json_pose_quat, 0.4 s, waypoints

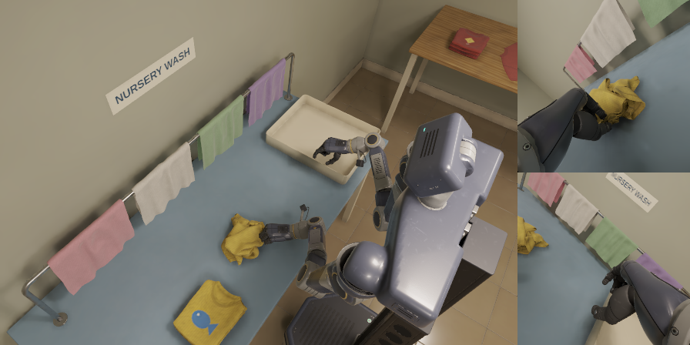R 444 -355 1002, 35 13 -93, 87 32 38, 30, tips 15 16 124, 15 78 126, 6 43 74, -10 40 66, -21 39 60. L 475 15 825, 41 29 -87, -71 -50 -50, 0, tips 15 -37 125, 17 -52 126, 6 -44 73, -10 -40 65, -21 -39 58. Base. Camera 89 646 2218, 34 -51 -79, -81 -59 3
{"right": {"position": [0.444, -0.355, 1.002], "rotation": [0.109, 0.562, 0.804, 0.159], "gripper": 0.030, "thumb": [0.015, 0.016, 0.124], "index": [0.015, 0.078, 0.126], "middle": [0.006, 0.043, 0.074], "ring": [-0.010, 0.040, 0.066], "little": [-0.021, 0.039, 0.060]}, "left": {"position": [0.475, 0.015, 0.825], "rotation": [0.231, -0.857, 0.446, -0.118], "gripper": 0.000, "thumb": [0.015, -0.037, 0.125], "index": [0.017, -0.052, 0.126], "middle": [0.006, -0.044, 0.073], "ring": [-0.010, -0.040, 0.065], "little": [-0.021, -0.039, 0.058]}, "base": [0.000, 0.000, 0.000]}

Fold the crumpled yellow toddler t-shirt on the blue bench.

{"right": {"index": [0.015, 0.078, 0.125], "ring": [-0.010, 0.040, 0.065]}, "left": {"position": [0.476, 0.015, 0.823], "thumb": [0.022, -0.083, 0.097], "index": [0.027, -0.008, 0.095], "middle": [0.006, -0.044, 0.066], "ring": [-0.010, -0.040, 0.058], "little": [-0.021, -0.040, 0.053]}}
